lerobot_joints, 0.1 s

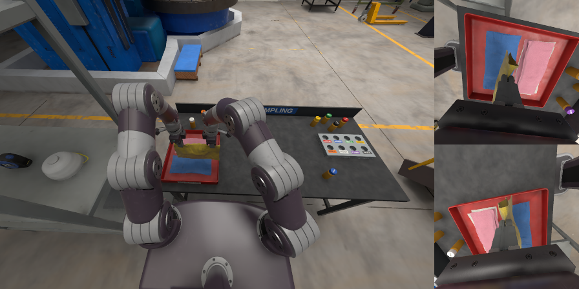R joints -31 45 10 83 -1 40 -58, 472 52 208, 3 0 -100, -100 0 -3, 2. L joints 6 35 14 99 0 30 -96, 470 231 207, 2 0 -100, 100 0 2, 2. Torso joints 814. Base. Camera 15 4 879, 57 3 -82, 5 -100 0
{"right_j1.pos": -30.8, "right_j2.pos": 45.4, "right_j3.pos": 10.0, "right_j4.pos": 82.8, "right_j5.pos": -1.3, "right_j6.pos": 40.4, "right_j7.pos": -58.1, "right_grip.pos": 2, "left_j1.pos": 5.9, "left_j2.pos": 35.4, "left_j3.pos": 14.2, "left_j4.pos": 99.0, "left_j5.pos": 0.4, "left_j6.pos": 30.4, "left_j7.pos": -96.2, "left_grip.pos": 2, "t1.pos": 814.3, "forward.pos": 0.0, "left.pos": 0.0, "turn_left.pos": 0.0}

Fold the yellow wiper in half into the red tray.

{"right_j1.pos": -32.0, "right_j2.pos": 48.1, "right_j3.pos": 9.2, "right_j4.pos": 79.1, "right_j5.pos": -4.1, "right_j6.pos": 39.1, "right_j7.pos": -55.3, "right_grip.pos": 0, "left_j1.pos": 7.7, "left_j2.pos": 36.5, "left_j3.pos": 14.4, "left_j4.pos": 97.5, "left_j5.pos": 0.0, "left_j6.pos": 27.1, "left_j7.pos": -97.3, "left_grip.pos": 0, "t1.pos": 814.2, "forward.pos": 0.1, "left.pos": -0.2, "turn_left.pos": 0.0}
